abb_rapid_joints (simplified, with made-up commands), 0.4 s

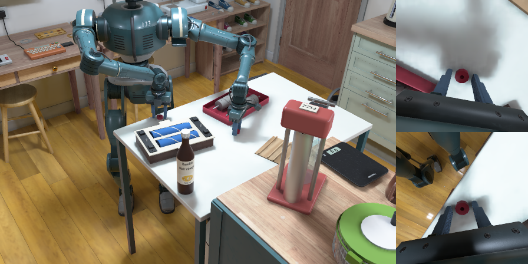R joints 87 -9 -113 100 -97 68 -58, 269 102 14, 0 0 -100, 19 98 0, 44. L joints 48 74 -63 94 -102 76 80, 415 445 14, 1 0 -100, 87 -49 1, 44. Torso joints 405. Base. Camera 1961 92 1099, -81 9 -57, 10 99 2
T_ROB_R: MoveAbsJ [86.8,-8.8,-113.2,100.4,-97.4,68.4,-57.9], v10, fine, tool0;
T_ROB_R: g_MoveTo 43.5;
T_ROB_L: MoveAbsJ [47.5,73.9,-63.4,94.1,-102.2,75.9,79.8], v10, fine, tool0;
T_ROB_L: g_MoveTo 43.6;
Set_torso [405.3];
Set_base [0.0,0.0,0.0];

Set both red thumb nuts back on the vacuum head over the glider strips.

T_ROB_R: g_MoveTo 4.9;
T_ROB_L: MoveAbsJ [47.4,73.8,-63.4,94.0,-102.3,75.8,79.8], v10, fine, tool0;
T_ROB_L: g_MoveTo 4.9;
